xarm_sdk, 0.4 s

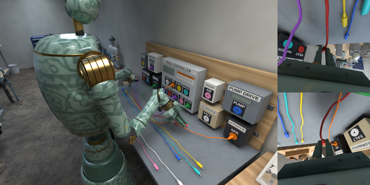R 446 -280 101, 41 -57 -71, 85 52 8, 12. L 441 431 88, 36 61 -71, -84 54 3, 12. Base. Camera -37 -734 655, 38 79 -48, 89 -46 -6
right.set_servo_cartesian([446.4, -279.6, 101.0, 173.7, 44.3, 117.0])
right.set_gripper_position(95)
left.set_servo_cartesian([440.9, 431.5, 88.1, 177.7, 44.9, -124.1])
left.set_gripper_position(95)
base.move(0.0, 0.0, 0.0)

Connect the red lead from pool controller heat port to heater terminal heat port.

right.set_servo_cartesian([472.5, -176.4, 118.6, 169.7, 43.3, 131.1])
right.set_gripper_position(0)
left.set_servo_cartesian([455.5, 467.9, 108.3, 178.0, 44.8, -139.2])
left.set_gripper_position(3)
base.move(-0.1, 0.0, 0.0)
